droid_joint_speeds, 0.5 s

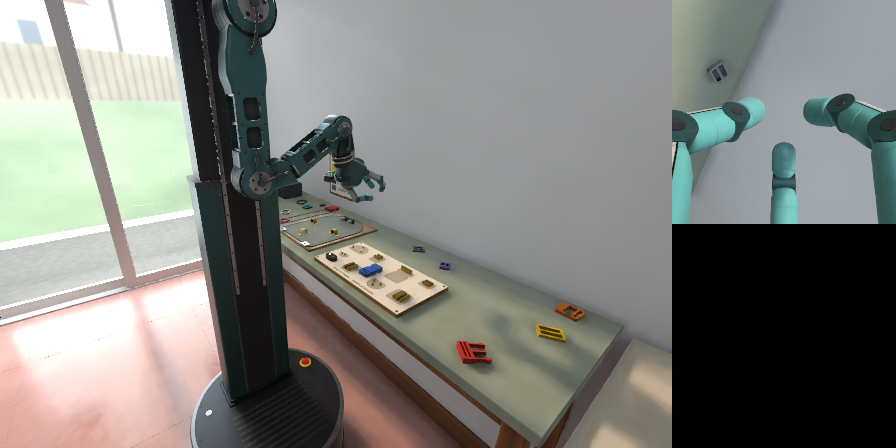R joints -88 -8 130 2 -108 1, 87 372 214, 1 81 -59, 4 59 81, 32, tips 0 -24 152, 21 12 152, -21 12 152. Torso joints 786. Base. Camera 780 -274 463, -76 55 -36, 58 81 0

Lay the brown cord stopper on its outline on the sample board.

[0.01, 0.00, 0.00, 0.01, 0.00, -0.01, 0.78, 0.000, 0.000, 0.000, 0.000, 0.000, 0.000, 0.000, 0.000, 0.000, 0.000, -0.275, 0.000, -0.006]
